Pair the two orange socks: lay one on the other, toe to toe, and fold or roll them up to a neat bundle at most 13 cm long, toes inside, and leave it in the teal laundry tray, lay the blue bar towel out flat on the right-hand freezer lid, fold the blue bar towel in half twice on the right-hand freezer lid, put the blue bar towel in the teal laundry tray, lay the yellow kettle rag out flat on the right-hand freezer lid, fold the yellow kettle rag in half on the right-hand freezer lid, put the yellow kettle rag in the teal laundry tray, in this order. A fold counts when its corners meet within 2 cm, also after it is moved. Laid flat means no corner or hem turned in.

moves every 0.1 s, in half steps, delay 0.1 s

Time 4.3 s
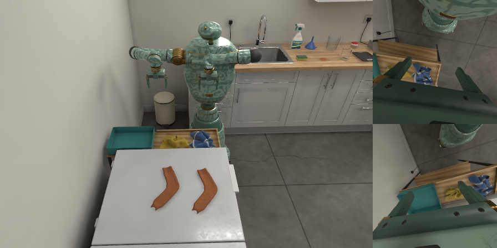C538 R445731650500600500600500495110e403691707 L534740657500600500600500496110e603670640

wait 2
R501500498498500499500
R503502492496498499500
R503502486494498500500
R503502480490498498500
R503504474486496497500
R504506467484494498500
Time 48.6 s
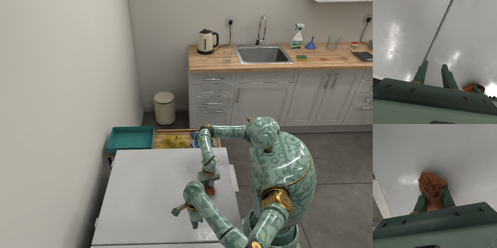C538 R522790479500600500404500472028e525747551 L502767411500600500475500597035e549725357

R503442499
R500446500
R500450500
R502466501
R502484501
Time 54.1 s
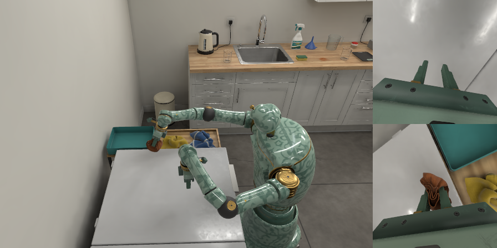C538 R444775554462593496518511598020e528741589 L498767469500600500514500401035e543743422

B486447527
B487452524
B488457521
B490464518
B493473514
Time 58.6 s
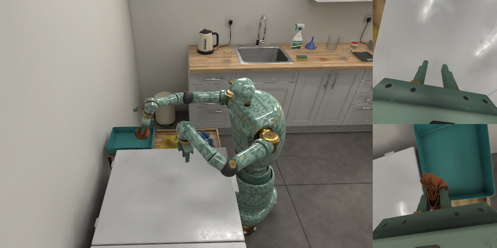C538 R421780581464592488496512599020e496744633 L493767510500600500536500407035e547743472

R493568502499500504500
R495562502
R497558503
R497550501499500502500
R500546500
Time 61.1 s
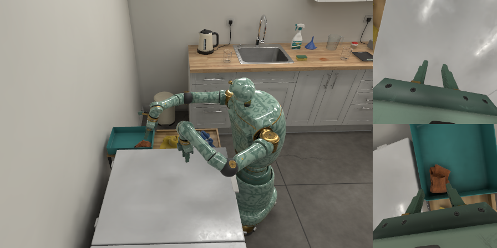C538 R426783582461591487495512599054e496747641 L493767510500600500536500407035e547743472

hold
hold
R503496499500498500500 L500500500500506500503
R513494494498490499500 L499502497500538500500e507488494
R523494489498482499497 L496506494499572502500e510470489
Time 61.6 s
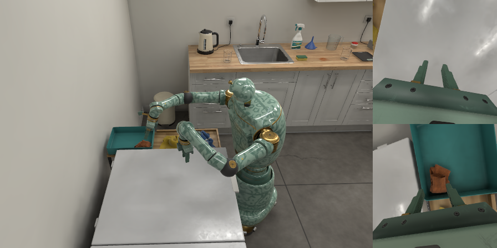C538 R427783581462591486494512599054e496747642 L493767510501600500532500405038e547742472

R530494488498478499500 L495506492499590502500e516464487
R530492488496478499497 L495506492502590501500e509472493
R528492487496476500500 L493506491502590501500e511474493
R528494487497476501500 L493508491499592502500e508476495
R528494487497478501500 L495508492499592502500
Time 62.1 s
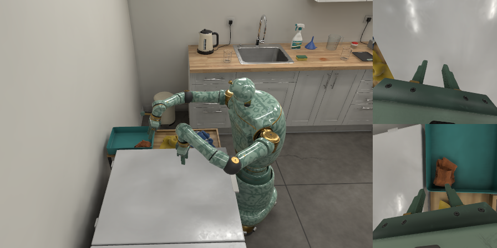C538 R434781578465591476474515595050e496748647 L491769508500600501453501412038e550734470

R531494486496478500496 L495508492499592502500
R531492486495476502500 L493506491499592502500
R528492487495476502500 L495508492499592502503
R528492487495478502500 L494508493501592503500
R528494487495478502497 L495508492501592503500
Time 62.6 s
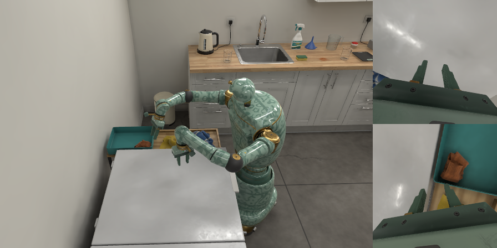C538 R441780574470589466454518587046e497750651 L489772505500600501403500477041e551731469

R531492486495476502500 L495508492499592502500
R531492486497476503500 L495506492499592502500
R530492488496478505500e504514508 L492506493499592502500
R528492487494478504496 L492508493499592502500
R528494487494478504500 L494508493499592504500
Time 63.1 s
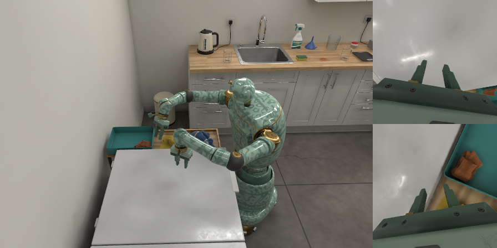C538 R449778570475587457436519575039e498753653 L487774503500600501419499558041e551729470

R528494487494478504500 L495508492499592504500
R530492488493478506500 L495506492499592502500
R530492488493478506497 L495506492499592502500
R528492487493480506500 L493508491499592502500
R531492486493480506500 L493508491501592503503
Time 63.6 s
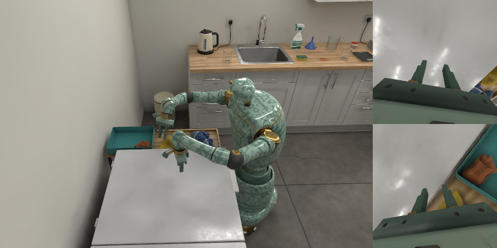C538 R456776566480583448422518559036e499755656 L485777501500600501490499600041e551727470

R528492487493478506500 L494508493500592504500
R530492488493478508500 L495506492499592504500
R530492488493480508500 L495506492499592502500
R528492487491480507497 L493508491499592502500
R528492487491480507497 L493510491499592504500
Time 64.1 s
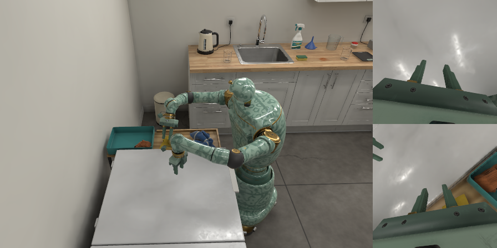C538 R464775562485578439411516542035e499758658 L483779499499600502568499573044e551726471

R530492488493480508500 L494508493499592504500
R530492488492480510500 L494506493499592504500
R530490488492480510500 L495506492499592502500
R530492488490480509500 L493508491499594504500
R529492485490480509500 L495508492499592504500
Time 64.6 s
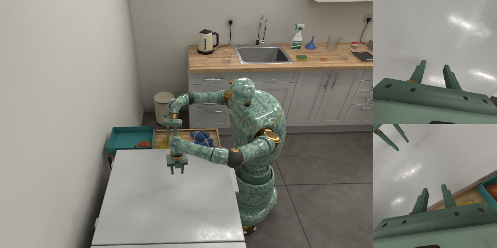C538 R471773559491572432403510524033e500760659 L481781496499600502600501497044e551726472

R530492488490480509500 L495508492499592504500
R530490488490482509500 L493506491499592504500
R528492489492482510500 L494508493499588502500
R526492488492484510500 L496506494497578501500
R518494492493490506500 L498504495497552501500
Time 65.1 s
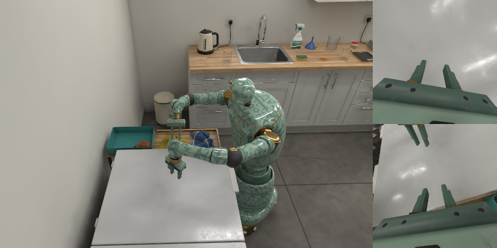C538 R478771555497566425400502506033e501763660 L479784494499600503566503425044e550726473

R510496497497496503500 L499500497499526502500
hold
L502500501500502500500
hold
hold
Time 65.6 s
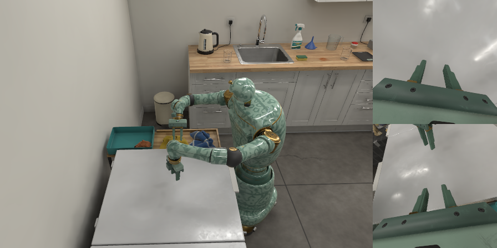C538 R480770554497564424400500503033e501764660 L479785493499600502551503414044e550726473

B500500499
B500498492
B499496479
B498493463
L500496504 B498490449
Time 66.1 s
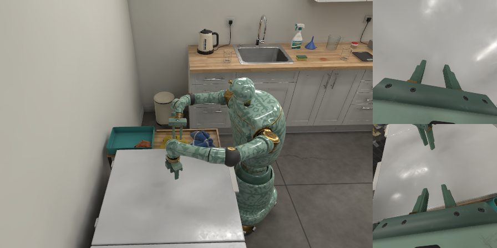C538 R478771561494565424400500507033e506764668 L475785500499600503547503412044e543726479

B497488438
B497487432
B497486428
B497486428
B496487433
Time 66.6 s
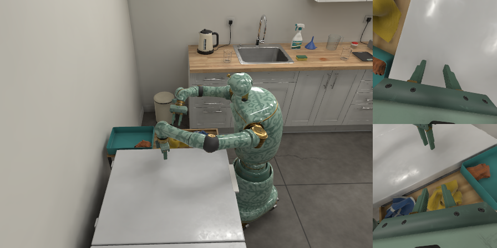C538 R476770603476564427405500531033e529764701 L458784545500600503525503403044e518726509

B497489440
B498491451
B499493464
B499496479
hold
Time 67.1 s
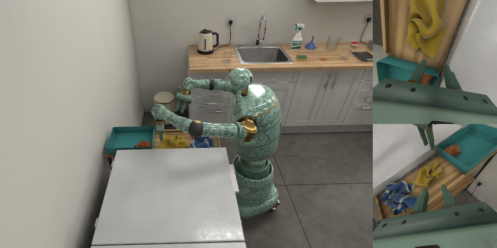C538 R482770634463564433412500548033e549764719 L453784580500600502506502400044e507726531

hold
hold
hold
hold
hold
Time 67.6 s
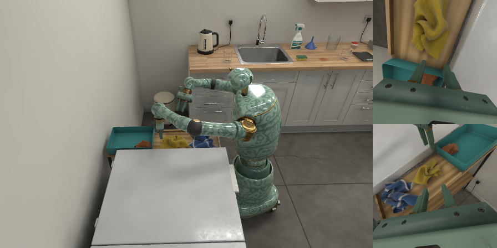C538 R482770635463564433413500548033e549764719 L453784581500600503506503400044e507726530

hold
L501522498
L501546498
L501558496
L501556496
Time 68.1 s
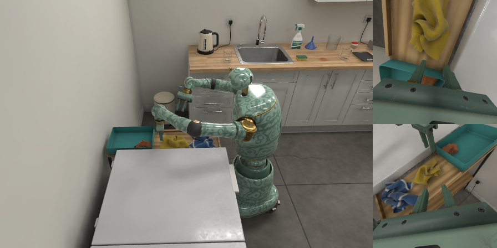C538 R482770635463565433413500548033e549764719 L453791581500600503506503400044e506730530

L501554496
L501554496
L501554498
L501550498
L501544498
